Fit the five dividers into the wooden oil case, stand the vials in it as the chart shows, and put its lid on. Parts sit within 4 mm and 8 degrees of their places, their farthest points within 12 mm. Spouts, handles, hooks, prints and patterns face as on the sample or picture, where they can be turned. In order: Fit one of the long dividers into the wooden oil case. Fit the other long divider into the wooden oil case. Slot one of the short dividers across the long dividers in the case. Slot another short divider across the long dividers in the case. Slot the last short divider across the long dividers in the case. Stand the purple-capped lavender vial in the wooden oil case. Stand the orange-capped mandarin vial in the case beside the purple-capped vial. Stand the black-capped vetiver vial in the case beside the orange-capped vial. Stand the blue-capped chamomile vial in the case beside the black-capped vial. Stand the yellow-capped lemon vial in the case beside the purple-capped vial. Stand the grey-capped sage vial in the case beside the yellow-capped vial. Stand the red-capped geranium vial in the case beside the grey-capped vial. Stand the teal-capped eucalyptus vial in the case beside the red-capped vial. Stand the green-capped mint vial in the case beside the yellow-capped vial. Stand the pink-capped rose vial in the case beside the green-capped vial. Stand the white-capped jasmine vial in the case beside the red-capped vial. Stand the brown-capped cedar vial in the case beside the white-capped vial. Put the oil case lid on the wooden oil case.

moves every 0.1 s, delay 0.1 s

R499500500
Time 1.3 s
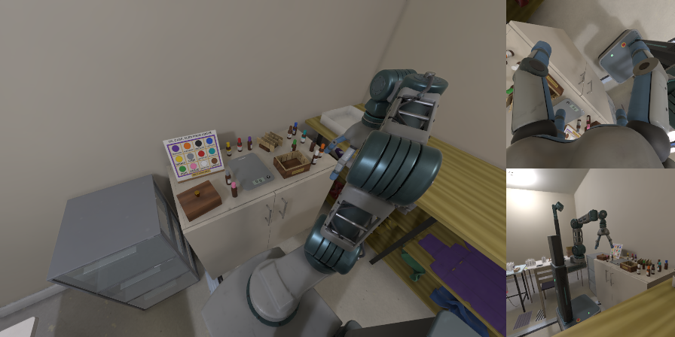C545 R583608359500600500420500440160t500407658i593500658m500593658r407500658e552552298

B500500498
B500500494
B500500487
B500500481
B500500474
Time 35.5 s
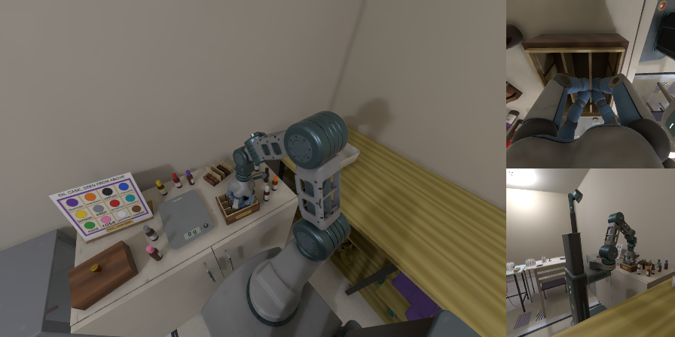C545 R484666359486599492471488405007t500487656i513500657m500513656r487500657e530556323

Rt500490500i510500500m500509500r490500500
Rt500489501i511500500m500510501r489500500
Rt500494501i507500500m500506501r492500500
Rt500499501r497500501
Rr500500501
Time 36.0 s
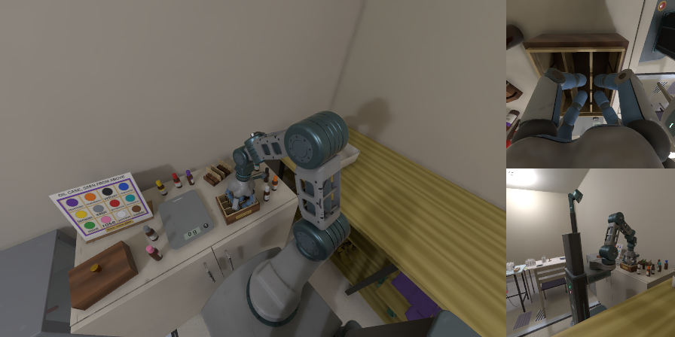C545 R484666359486599492471488405028t500476657i523500657m500523657r476500657e530556322

R500496500i501500501
R500488500i501500501r501500500
R500481500t500502499i498500499m500496499r504500498
R499477501500501500500t500510496i486500494m500485494r515500493
R494479507500505500500t500503499i495500498m500496498r505500498
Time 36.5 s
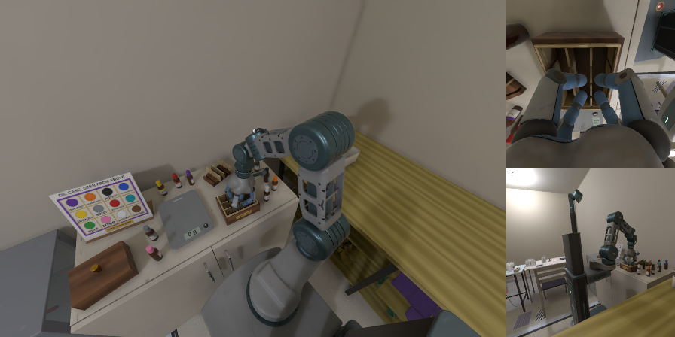C545 R484659359486599493470489405020t500480656i520500656m500519656r481500656e533554319

R488483515500510500500t500509496i486500493m500487493r514500493
R483489522500515500500t500499501i501500501m500501501r498500501
R481494525500518500500t500506497i492500496m500490496r508500496
R480496526500519501500t500497502i504500503m500504503r496500503
R480498526500519501500t500503499i494500498m500494498r506500498
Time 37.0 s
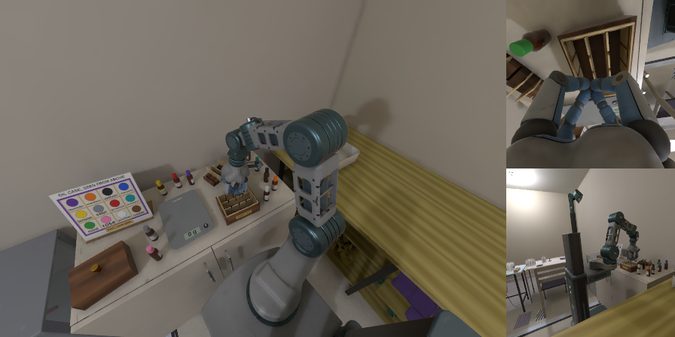C545 R476653370484599496446488417007t500486654i512500653m500512653r488500653e528555325

R480499526500518500500t500496502i505500503m500504502r495500503
R480500527500518500500t500495503i507500504m500507504r492500504
R480501527501519500500
R480502526501519501500
R479503526501519501500r498500501
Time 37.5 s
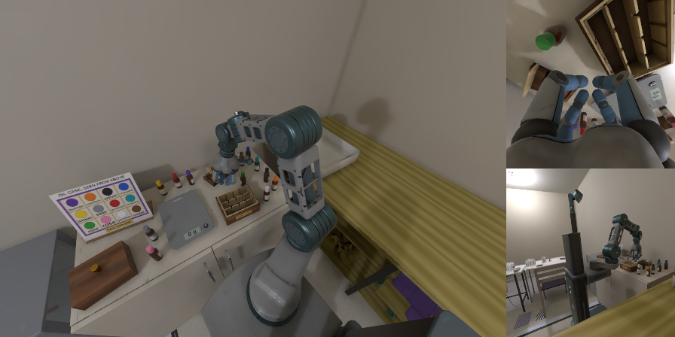C545 R464654385483599502419488442020t500480658i519500657m500519658r480500657e519558334

R480503526501519500500m500501500
R480503526500519500500e482511516
R480504526500519500500e481512517
R480505526501519500500e480512516
R479506526501518501500
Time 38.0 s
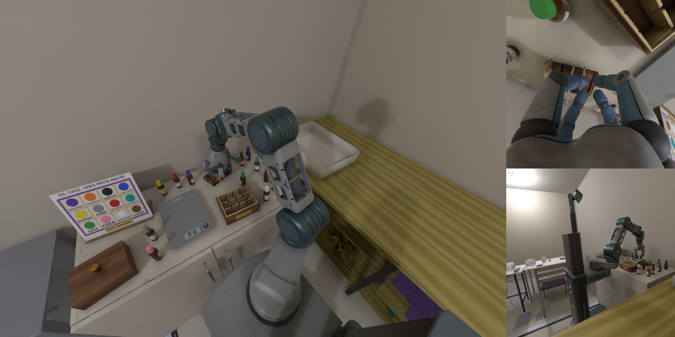C545 R455656398485599507405488470020t500480658i519500657m500520658r480500657e508564343

R481506523501516501500
R487507519501513500500
R491505512501509500500
hold
hold
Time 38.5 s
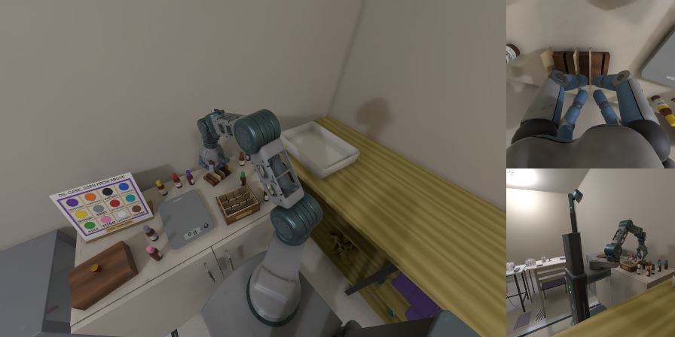C545 R449658406487599511401488490020t500480658i519500657m500520658r480500657e501568348

hold
hold
R500506500
R501512500
R500516500
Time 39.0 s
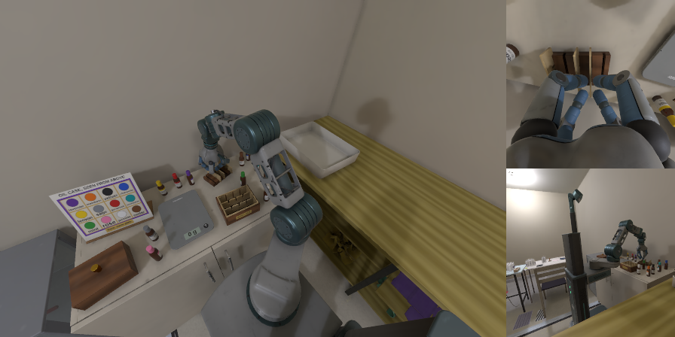C545 R449661406487598511401488490020t500480658i519500657m500520658r480500657e501569349

R500515500t500505500i495500500m500495500r505500500
R500512500
R500507500t500506500i495500500m500495500r505500500
R500503500t500506500i495500500m500495500r505500500
Rt500504500i495500500m500495500r505500500
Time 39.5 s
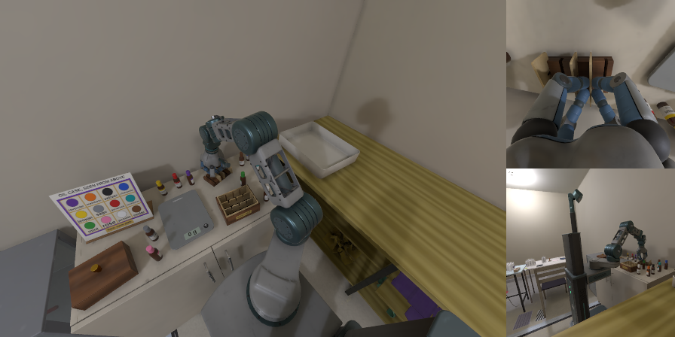C545 R449666406486598511401488489010t500486658i515500658m500515658r485500658e500570350

Rt500502499i498500499m500498499r501500499
Rt500511493i484500490m500483490r516500490
Rt500521486i470500478m500469478r530500479
Rt500527480i461500468m500461468r538500469
Rt500526482i463500470m500463470r536500471
R500495500t500525483
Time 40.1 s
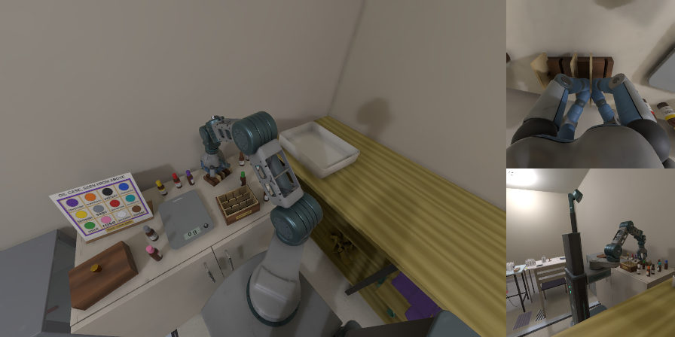C545 R449666406487598511401488489003t500489656i511500656m500511656r489500656e500570350

R500488500
R502479498r535500472
R504473493500501500500
R509471483500504500500
R515472471500507500500
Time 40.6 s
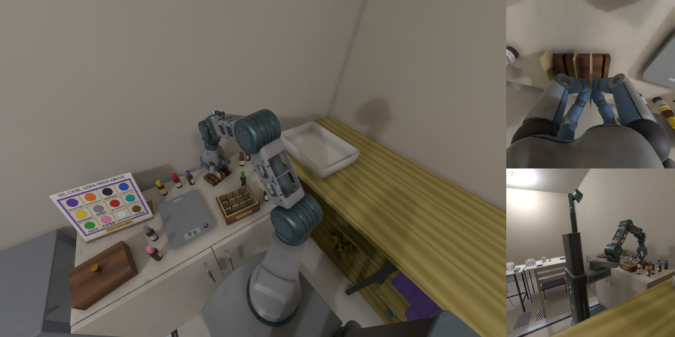C545 R450657404487598512401488491003t500489656i511500656m500511656r489500656e504565345

R520477462500509500500
R524483456499510500500
R525490452499511499500
R526494451499512499500
R526498450499512500500
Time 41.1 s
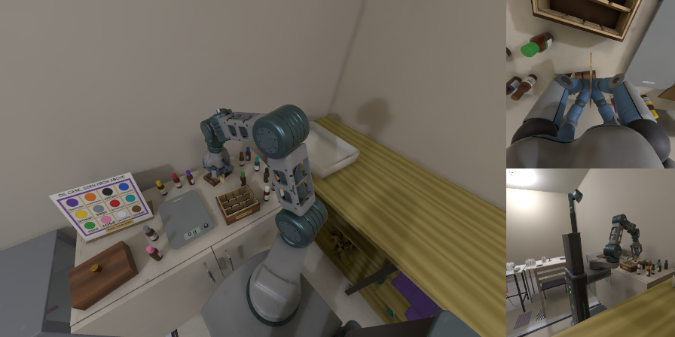C545 R461648383489598514401487508003t500489656i511500656m500511656r489500656e519555326

R527501450499511500500
R525504454499510499500
R520506462499509499500
R514509474499507499500
R507512487
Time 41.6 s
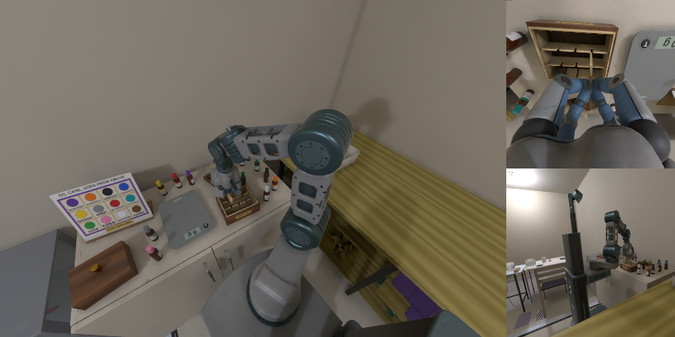C545 R473649360491598516404487526003t500489656i511500656m500511656r489500656e533552314

R502510496
R500506499
hold
hold
hold
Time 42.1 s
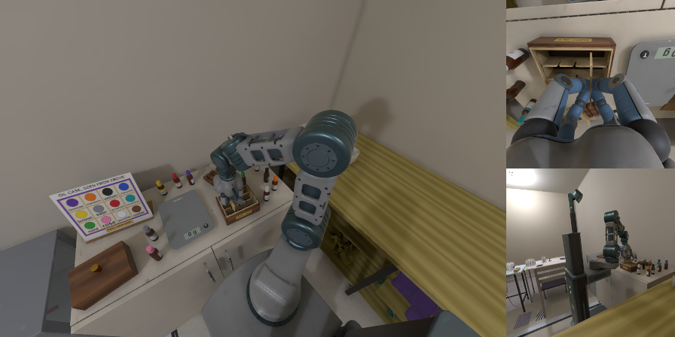C545 R474652358492599515405488528003t500489656i511500656m500511656r489500656e532552314

hold
R500502500500500501500
R501504499
R501506499
R500506499
R500504500
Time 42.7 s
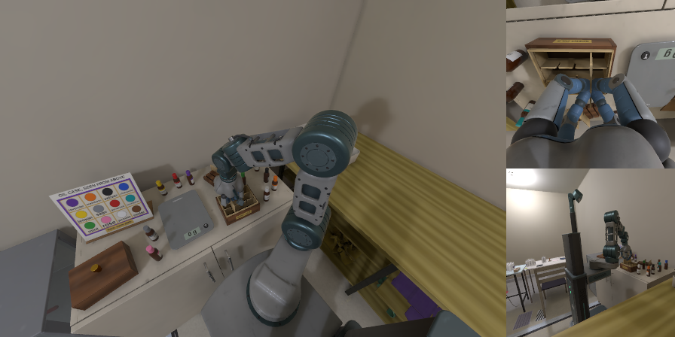C545 R474654358491598515405487528003t500489656i511500656m500511656r489500656e531552314

hold
hold
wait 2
R500501500500500499500
R500503500
R500505500
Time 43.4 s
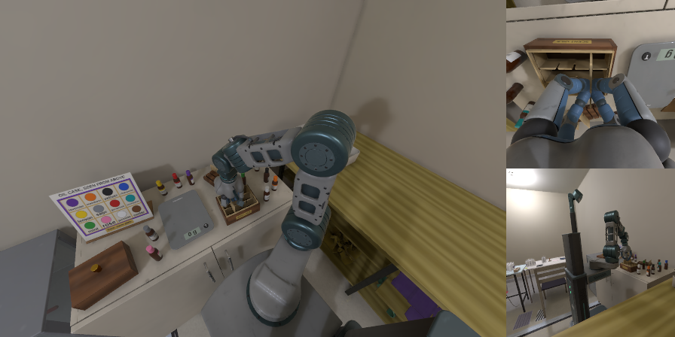C545 R474655358492598515405488528003t500489656i511500656m500511656r489500656e531552315

R500504500
hold
R500501500
hold
Rt500524484m501463470
R500502500
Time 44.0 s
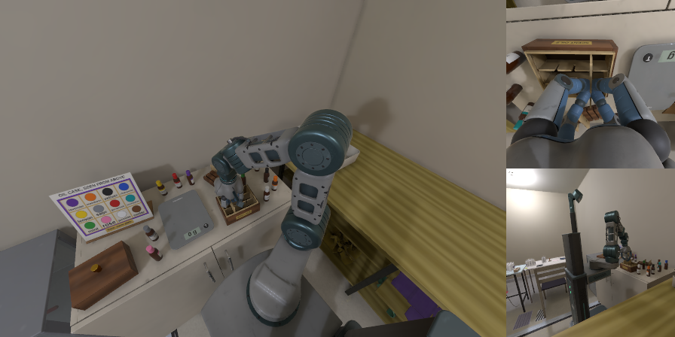C545 R474656358492599515405488528003t500489656i511500656m500511656r489500656e530552315

R500506500
R500509500
R500510500
R500507500t500513493i480500487m500479487r519500488
Rt500499500i500500501m500499500r501500500
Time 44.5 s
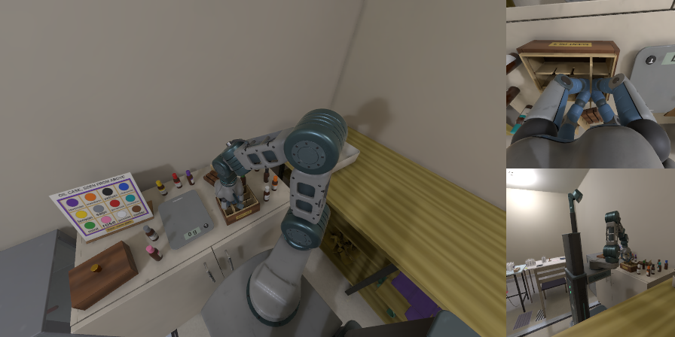C545 R474660358492599515405488528003t500489656i512500656m500511656r489500656e528552316

Rt500498500i502500500m500502500r498500500
Rt500496500i504500500m500504500r496500500
Rt500492499i508500499m500508499r492500499
Rt500491500i509500500m500509500r491500500
hold
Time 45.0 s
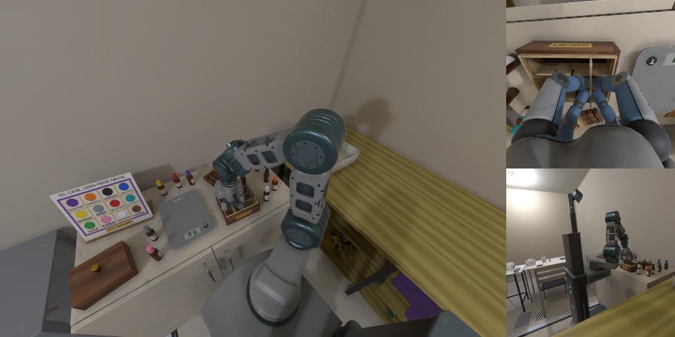C545 R474660358492599515405488528020t500480656i519500657m500519657r481500656e528552316

R500500500t500498501i503500501m500503501r497500501
hold
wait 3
R500494500499500499500t500498500i501500500m500502500r498500500
R500489500498500498500
R501485501496500497500
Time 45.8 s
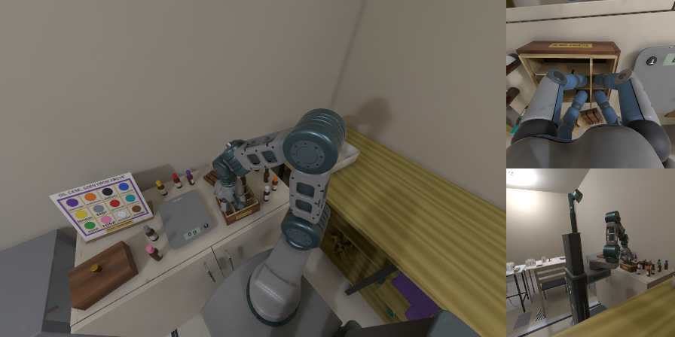C545 R475659357493599514405489528027t500477657i523500658m500523658r477500657e528552316

R502484503495501496500i501500500
R506489505494501495500
R508496507493501494500
R507505506494500495500
R503513503496500496500
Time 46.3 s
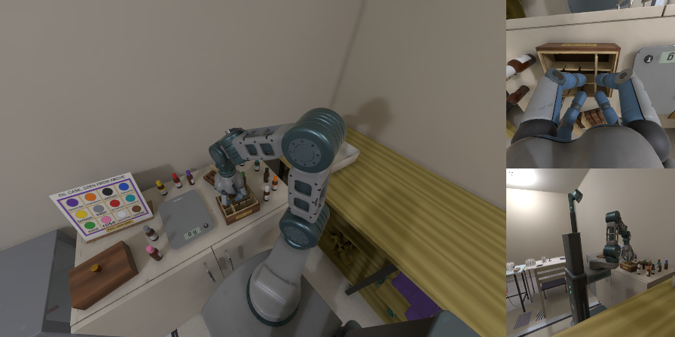C545 R478654360502600503404501529029t500476657i524500658m500524658r476500657e526553319

R501517501e491506508
R501518500
R501517500
R500515500
R500509500
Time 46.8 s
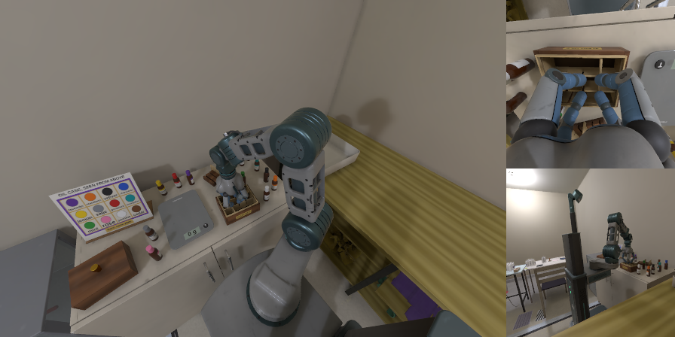C545 R478662360504600502404503529028t500476657i523500657m500523657r476500657e522554323

Ri502500501
hold
hold
R501499500i503500502m500503502
R500492500t500504500i499500501m500498501r504500500
R498486503500499500500t500506497i492500496m500491496r510500496
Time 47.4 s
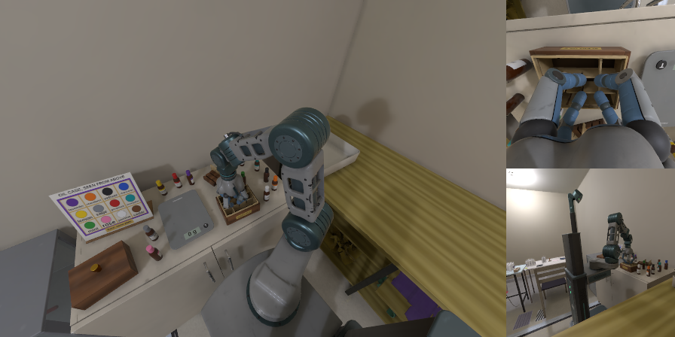C545 R478661360503600502405503530028t500476657i524500657m500524657r476500657e522554322

R496484508501498500500t500516492i476500487m500476487r524500488
R490488521502495501500t500500501i499500501m500499501r501500501
R483491533503493502500t500502499i495500498m500495498r504500498
R480495541503491503500t500503499i495500498m500494497r505500497
R479498545503490503500t500496502i506500503m500506503r494500503
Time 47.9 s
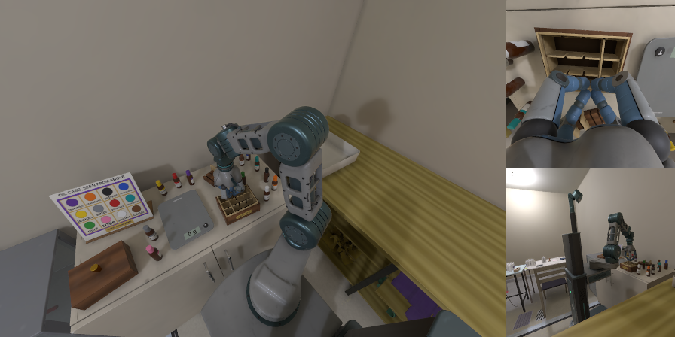C545 R473655370501600505402500522009t500484655i513500654m500513654r487500654e519555327

R478500547503489504500
R477501547504489504500
R477502547504490504500i504500502
R477503546504490504500e483518528
R477505545503490504500
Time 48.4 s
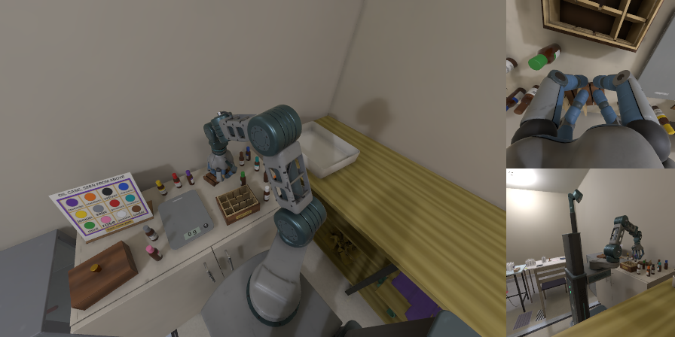C545 R461655395493599509400493503020t500480657i519500657m500519657r481500657e508562341

R481506542503491504500
R484506531502493504500
R490506519502495503500
R496503509
hold
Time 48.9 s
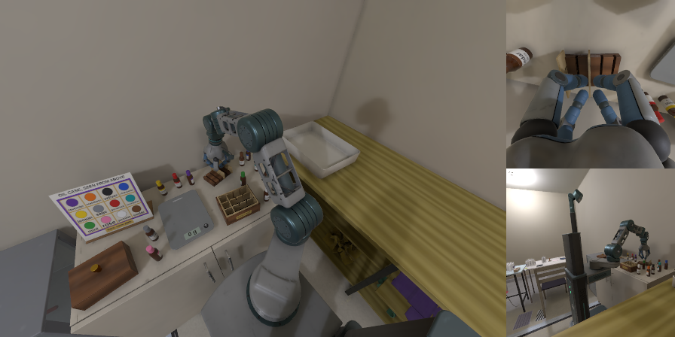C545 R453658411487599510401488489021t500480657i520500657m500519657r481500657e503569351

hold
hold
hold
R500506499
R500511499
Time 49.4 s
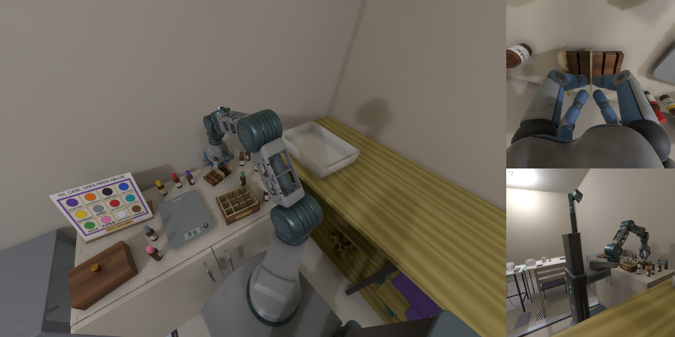C545 R453658411486598511401488489021t500480657i520500657m500519657r481500657e503569351

R500515500
R500516501t500504500i495500500m500496500r504500500
R500512500
R500507500t500504500m500495500r504500500
Rt500504500i495500500m500495500r504500500
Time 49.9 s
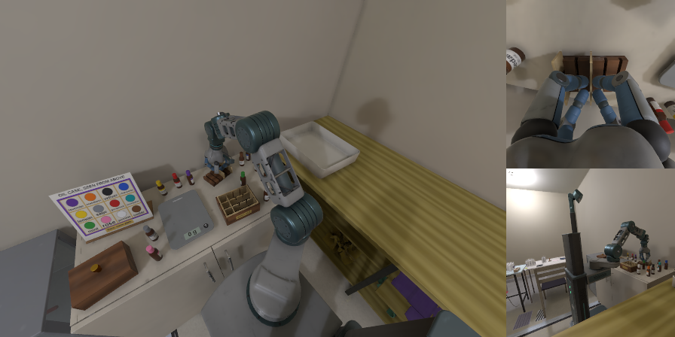C545 R453665411486598511401488489014t500483657i516500657m500516657r484500657e502571352

R500501500t500504500i495500500m500495500r504500500
Rt500505500i498500500m500498500r499500500
Rt500505497i492500495m500492495r508500495
Rt500514491i477500485m500476485r524500485
Rt500523483i464500472m500464472r536500473
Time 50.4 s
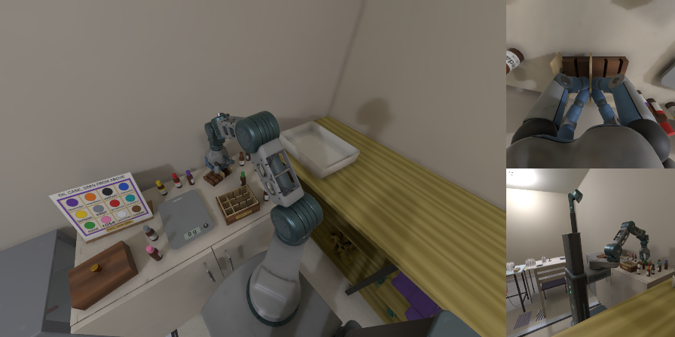C545 R453666411486598511401488489006t500487656i512500657m500512657r487500656e502571352

Rt500524483i463500470m500463470r537500471
R500495500i464500471m500464471r535500472
R500487500
R502479497500501500500
R505473491500502500500t500522485r535500473
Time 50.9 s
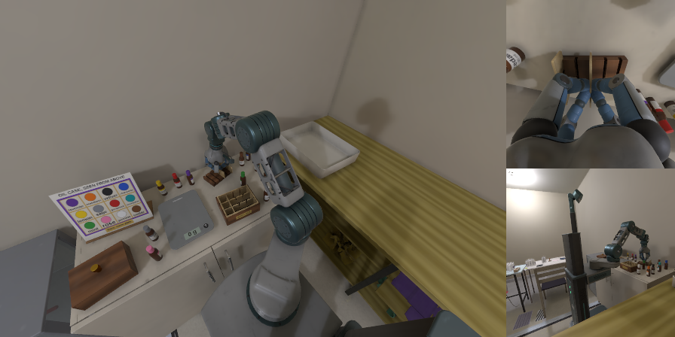C545 R453662411486598511401488489003t500489655i511500656m500511656r489500655e503569351

R511470481500504500500
R518472470500507500500
R524478460500509500500
R527484454499510500500
R529490452499510499500
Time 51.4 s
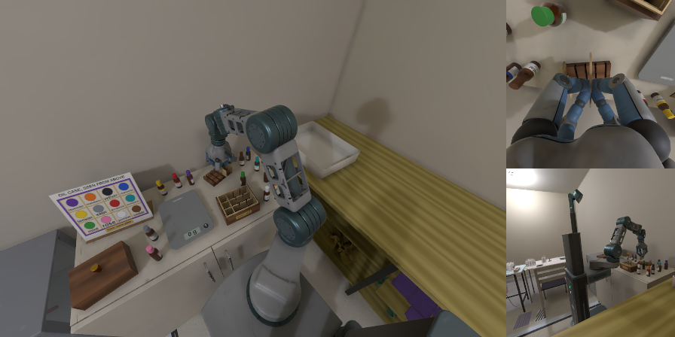C545 R461649397487598513401487501003t500489655i511500656m500511656r489500656e515558335

R529494451499510499500
R529498450499511500500
R529501450499511500500
R528504454499510499500
R523506461499509499500
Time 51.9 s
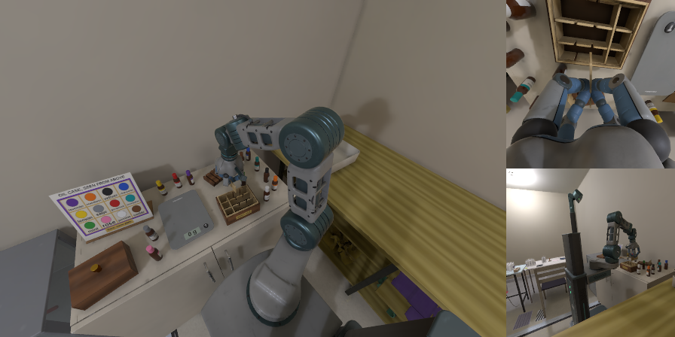C545 R476647371490598515403487519003t500489655i511500656m500511656r489500656e532552315

R516509472499506500500
R508512486499503500500
R503511495
hold
hold
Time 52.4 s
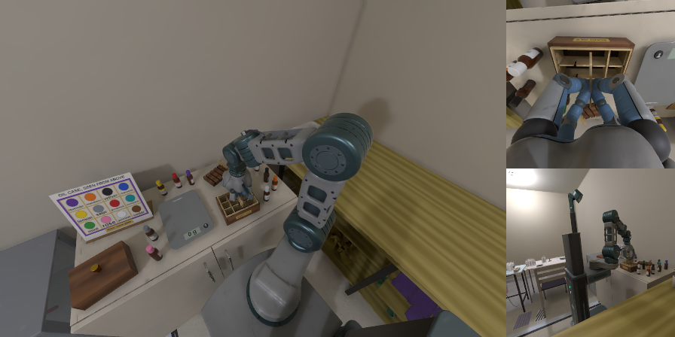C545 R482652361491598516405487527003t500489655i511500656m500511656r489500656e536552312

hold
hold
R499502501500501500500
R499504500501501500500
R499506500
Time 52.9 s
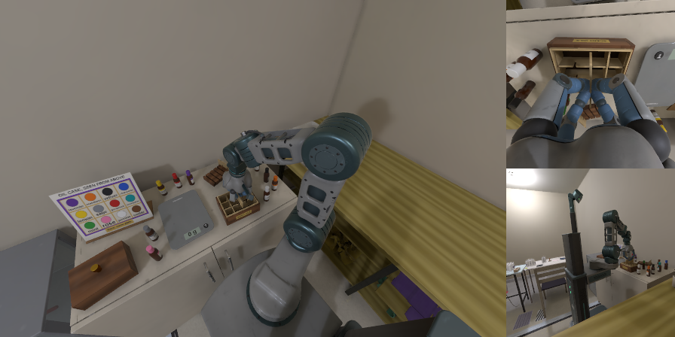C545 R482653362491598516405487528003t500489655i511500656m500511656r489500656e535552312

R500506500
R500504500
hold
hold
hold
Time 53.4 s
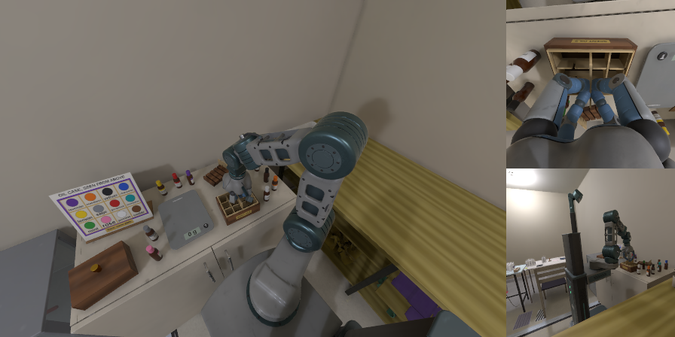C545 R482654362492598516405487528003t500489655i511500656m500511656r489500656e535552313

R500501500499500500500
R500503500
R500505500
R500505500
hold
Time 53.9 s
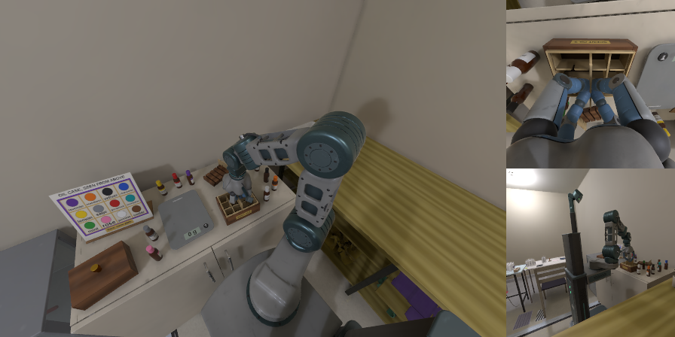C545 R482656362492598515405487528003t500489655i511500656m500511656r489500656e534552314

hold
hold
R500504500
R500507500
R500509500
R500509500t500517489i471500479m500471479r527500481
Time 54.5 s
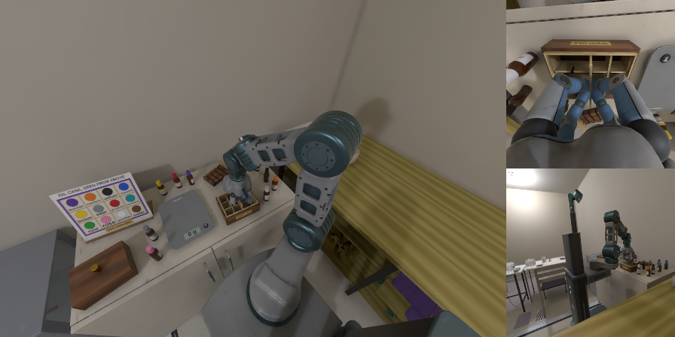C545 R482658362492598515405488528003t500489655i511500656m500511656r489500656e533552315

R500506500t500506497i490500494m500489494r510500495
R500503500t500499500i501500500m500501500r499500500
Rt500497500i503500500m500503500r497500500
Rt500495500i505500500m500505500r495500500
Rt500492500i508500500m500509500r492500500
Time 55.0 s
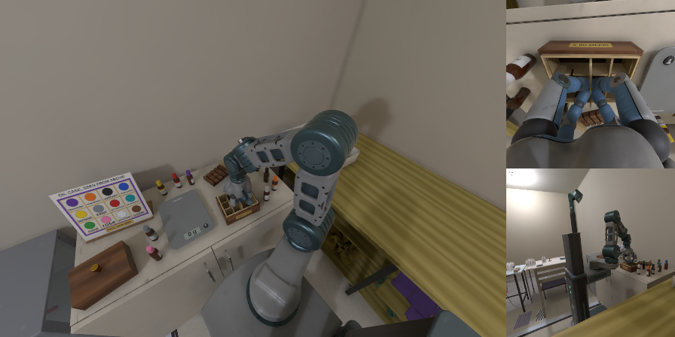C545 R482660362492598515405487528011t500485656i515500656m500515657r485500656e532552315

Rt500491501i509500500m500509500r491500501
Rt500495501i505500501m500506501r495500501
Rt500499501m500502501
hold
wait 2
R500494500499500499500t500498500i502500500m500502500r498500500
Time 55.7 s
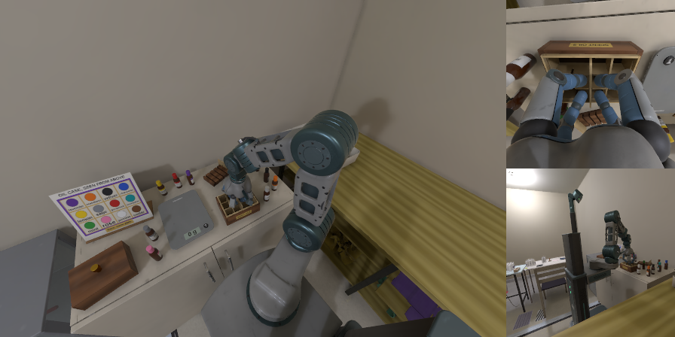C545 R482660362492598515405487528025t500478657i522500657m500522658r478500657e532552315

R500489500497500499500
R498485500495500499500
R496485500493500498500
R493490498492500497500
R490497497491500497500
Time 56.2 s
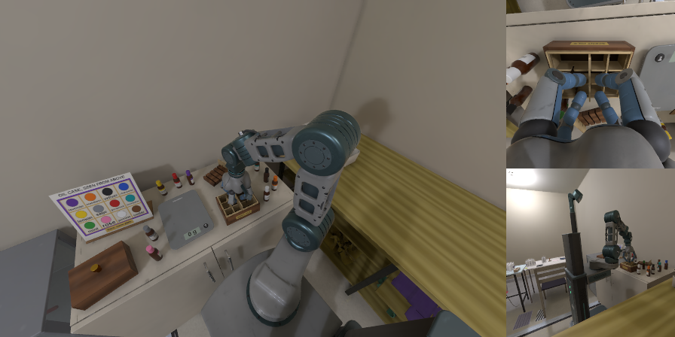C545 R481654361494600507405492529029t500476657i524500657m500524658r476500657e531552316

R492505498493501498500
R495512499495501499500e491506511
R499516499
R501517499
R499517500
